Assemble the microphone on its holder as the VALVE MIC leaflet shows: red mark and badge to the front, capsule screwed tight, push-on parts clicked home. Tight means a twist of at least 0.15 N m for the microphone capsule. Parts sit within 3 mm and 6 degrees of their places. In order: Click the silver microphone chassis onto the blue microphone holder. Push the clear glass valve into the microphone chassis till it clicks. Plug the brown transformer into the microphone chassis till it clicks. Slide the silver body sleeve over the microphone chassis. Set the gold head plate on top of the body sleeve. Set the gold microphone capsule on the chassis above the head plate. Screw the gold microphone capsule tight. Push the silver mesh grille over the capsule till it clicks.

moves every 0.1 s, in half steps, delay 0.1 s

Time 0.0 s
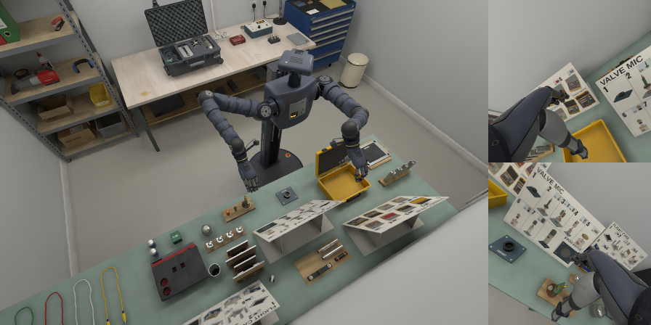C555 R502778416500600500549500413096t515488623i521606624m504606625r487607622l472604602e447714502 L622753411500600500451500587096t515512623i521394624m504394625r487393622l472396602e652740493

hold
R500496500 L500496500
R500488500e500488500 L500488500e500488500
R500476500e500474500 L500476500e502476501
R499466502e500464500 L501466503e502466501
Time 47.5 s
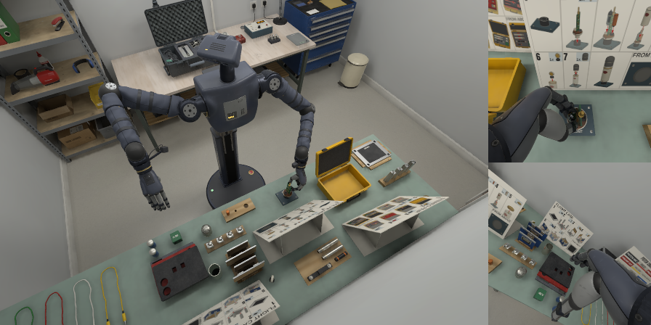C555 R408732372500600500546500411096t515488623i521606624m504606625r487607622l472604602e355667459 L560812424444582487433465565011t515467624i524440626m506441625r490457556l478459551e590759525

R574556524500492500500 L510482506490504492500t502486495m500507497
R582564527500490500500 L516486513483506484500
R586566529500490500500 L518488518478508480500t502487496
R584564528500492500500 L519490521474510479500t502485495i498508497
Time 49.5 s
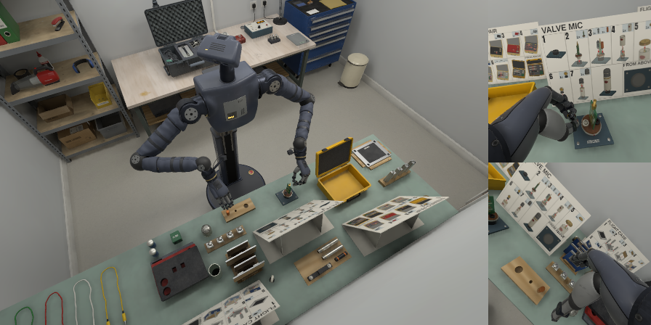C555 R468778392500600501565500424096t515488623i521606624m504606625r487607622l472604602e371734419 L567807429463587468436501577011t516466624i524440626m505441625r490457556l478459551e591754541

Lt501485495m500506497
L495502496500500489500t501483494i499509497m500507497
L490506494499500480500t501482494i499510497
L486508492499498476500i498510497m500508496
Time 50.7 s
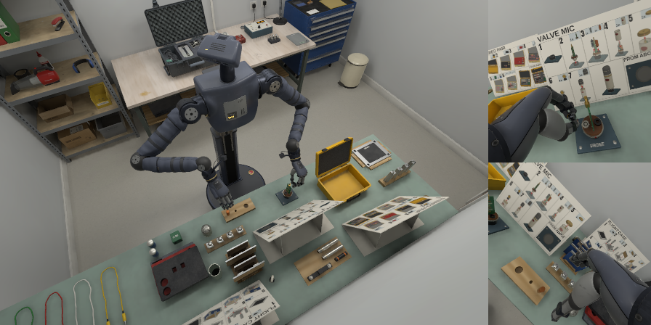C555 R468778392500600501565500424096t515488623i521606624m504606625r487607622l472604602e371735419 L565809427479592467437513576011t516466624i524440626m506441625r490457556l478459551e584761539

Li498507498m499506497
L500500500m499507497
L493502495
L485504489499498497500
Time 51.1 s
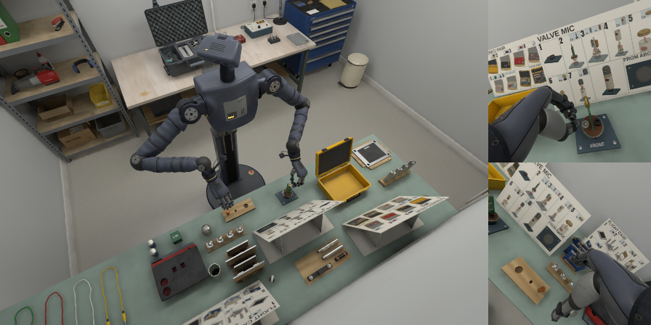C555 R468778392500600501565500424096t515488623i521606624m504606625r487607622l472604602e371735419 L565809427479592467437513576011t516466624i524440626m505441625r490457556l478459551e584762539

L482506486499496497500
L484506487500496500500e487516484
L487506490e490510487
L490508494500498500500e490508492
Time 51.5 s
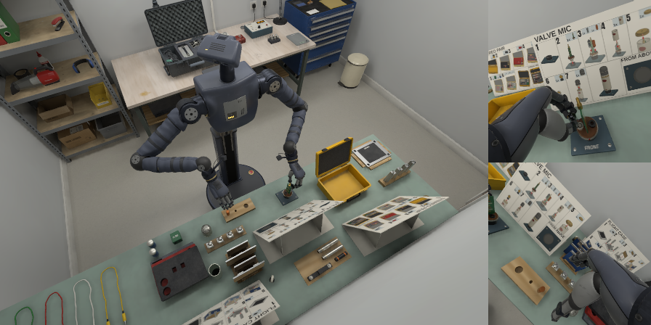C555 R468778392500600501565500424096t515488623i521606624m504606625r487607622l472604602e371734419 L562810424481592466435514575011t516466624i524440626m505441625r490457556l478459551e581765536

L494510498
L500508500
L500508500
L500510500
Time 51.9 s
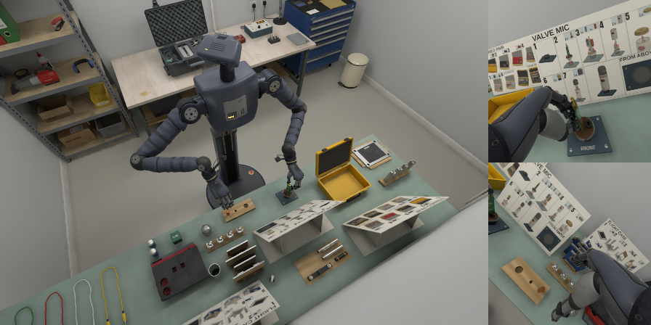C555 R468778392500600501565500424096t515488623i521606624m504606625r487607622l472604602e371734419 L561811424481592466435514574011t516466624i524440626m505441625r490457556l478459551e580766535

hold
L502508501
hold
hold
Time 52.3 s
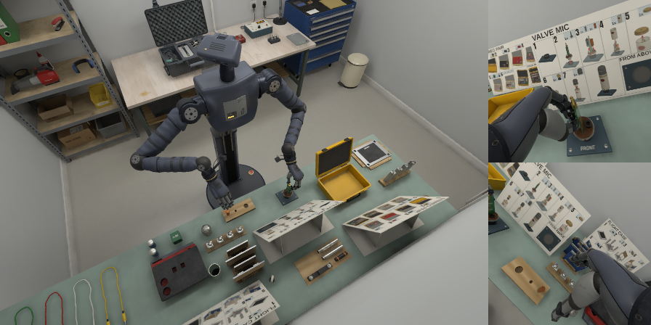C555 R468778392500600501565500424096t515488623i521606624m504606625r487607622l472604602e371734419 L561812424481592466435514574011t516466624i524440626m505441625r490457556l478459551e580766535

L502502501
L502498501
L502498501
R500500500 L502500501
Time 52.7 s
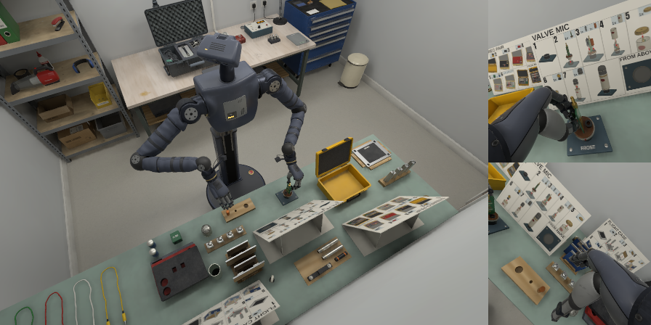C555 R468778392500600501565500424096t515488623i521606624m504606625r487607622l472604602e371734419 L561811424481592466435514574011t516466624i524440626m505441625r490457556l478459551e580766535

L502502501
L502506501
L500508500
L500508500
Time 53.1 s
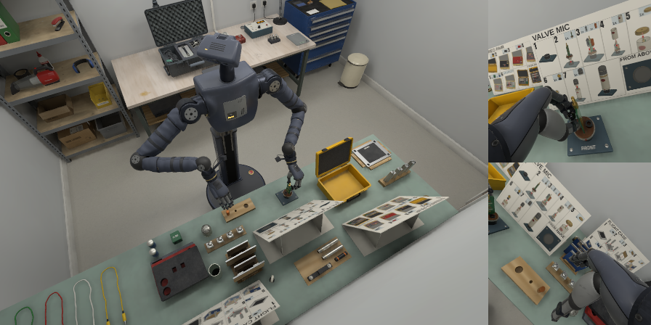C555 R468778392500600501565500424096t515488623i521606624m504606625r487607622l472604602e371734420 L561812424481592466435514574011t516466624i524440626m505442625r490457556l478459551e580766536

L500508500
hold
hold
L500514500
L499520497
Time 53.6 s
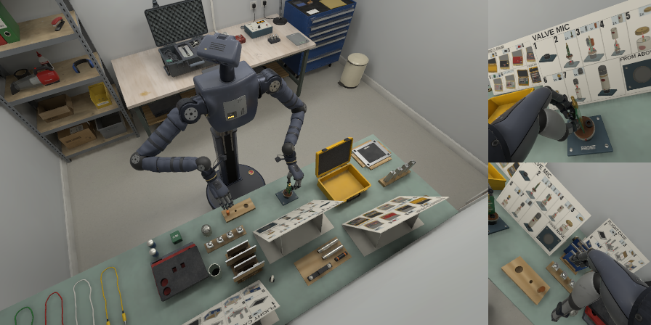C555 R468778392500600501565500424096t515488623i521606624m504606625r487607622l472604602e371734420 L561812424481592466435514574011t516466624i524440626m505442625r490457556l478459551e579766536

L499524497
L498526499t499486495m500507496
Lt499485495i498509497m500508496
L500518500t499484495i498510497
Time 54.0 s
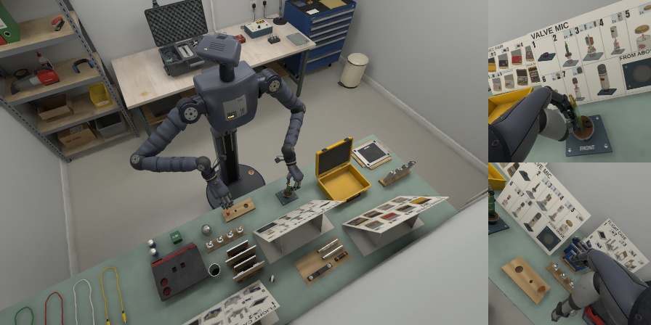C555 R468778392500600500565500424096t515488623i521606624m504606625r487607622l472604602e371734420 L560814423481592465435515574010t517465623i524439626m505441624r490457556l478459551e579767535

Lt499481493i498512496m500511495
Lt499479492i497513496m500512495
Lt499480492
L500512500i497512496
L502506501
L502500501t498482493
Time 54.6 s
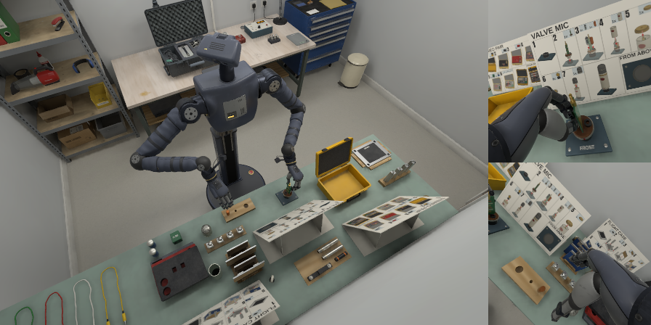C555 R468778392500600501565500424096t515488623i521606624m504606625r487607622l472604602e371734420 L560813423481592465435515574010t517465623i524439626m505441625r490457556l478459551e579767535

L501494503
Lt498484494i498511496m500510495
L500496500t499485495i498510497m500509495
Lt499486495i498508497
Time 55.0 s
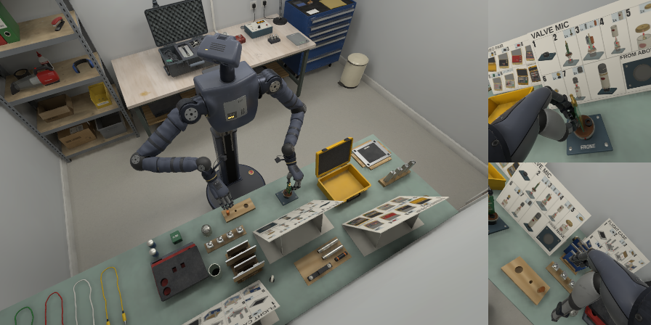C555 R468778392500600501565500424096t515488623i521606624m504606625r487607622l472604602e371734420 L561813424481592466434514574010t516465623i524440626m505441625r490457556l478459551e579767536

Lt499486496m500508496
Lt499490497i499506498m500506497
Lt500496499i500502500m500502499
Lt500500499i500499500m500499500
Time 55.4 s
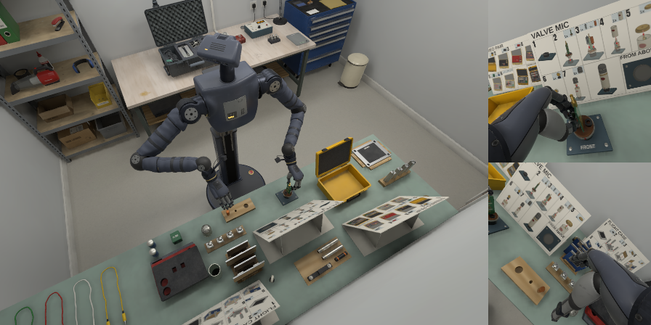C555 R468778392500600501565500424096t515488623i521606624m504606625r487607622l472604602e371734420 L561813424481592466434514574011t516466624i524440626m505441625r490457556l478459551e579767536

Lt500502500i500498500m500497500
Lt500503500i500497500m500496500
Lt500504500i500496500m500496500
Lt500507500i500492499m500493500r500502504l500500503
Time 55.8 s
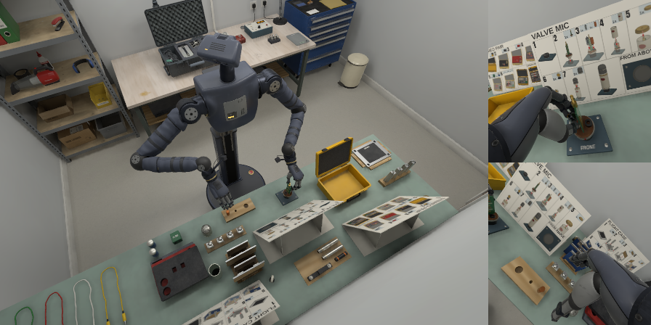C555 R468778392500600501565500424096t515488623i521606624m504606625r487607622l472604602e371734420 L561813424481592466435514574016t515469624i524437626m505439625r490457556l478459551e579766536

Li499494499m501494500r500501504l500501503
Lr500502507l501502506
Ll500501504
L500498500r500500504l500500503
